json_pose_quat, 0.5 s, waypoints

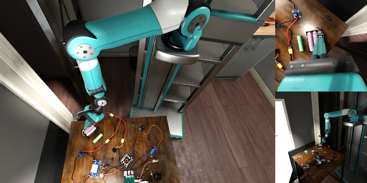R 502 -464 728, 48 -37 -79, -54 -84 7, 0. Camera 710 -221 1462, -53 -1 -85, -14 99 7
{"arm": {"position": [0.502, -0.464, 0.728], "rotation": [0.121, 0.912, -0.256, 0.298], "gripper": 0.000}}

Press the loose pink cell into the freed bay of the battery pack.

{"arm": {"position": [0.505, -0.462, 0.748], "rotation": [0.121, 0.909, -0.256, 0.305]}}
